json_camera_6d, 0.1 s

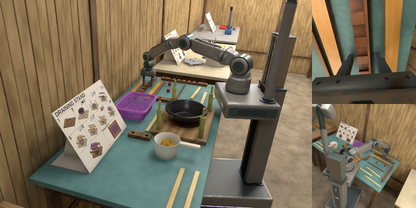R -63 -151 2065, -4 90 43, -95 -17 26, 52. Base. Camera 771, 4 -90 -43
{"arm": {"position": [-0.063, -0.151, 2.065], "rotation": [-0.307, 0.400, -0.863, -0.951, -0.169, 0.260], "gripper": 0.052}, "base": [0.000, 0.000, 0.000]}

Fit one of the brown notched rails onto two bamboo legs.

{"arm": {"position": [-0.063, -0.151, 2.065], "rotation": [-0.307, 0.400, -0.863, -0.951, -0.169, 0.260], "gripper": 0.012}, "base": [0.000, 0.000, 0.000]}
